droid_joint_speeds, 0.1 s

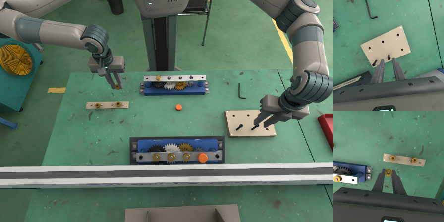R joints 90 59 -95 131 -94 87 -98, 458 -283 113, 0 -1 -100, -16 -99 1, 24. L joints 82 32 -78 64 -99 94 6, 757 295 115, 0 0 -100, 42 91 0, 28. Torso joints 735. Base. Camera 933 -125 736, -44 7 -90, 18 98 -1

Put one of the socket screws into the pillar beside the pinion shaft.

[0.07, -0.62, 0.02, -0.05, 0.09, 0.02, 0.57, 0.99, 0.01, 0.01, -0.02, 0.01, 0.01, -0.01, 0.01, 0.78, 0.002, 0.000, 0.000, 0.00]
